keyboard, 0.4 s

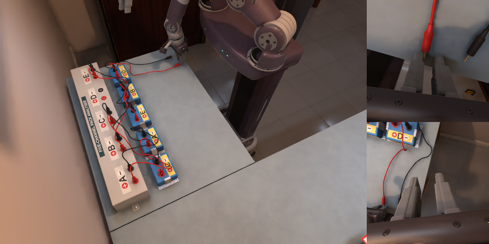R -250 611 981, -22 94 -26, -76 0 65, 25. L -7 842 920, 15 98 9, -57 1 82, 18. Base. Camera 870, 0 84 54, 100 0 0

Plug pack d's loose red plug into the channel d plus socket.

L> a24 r18 s20 i2 l4 z6
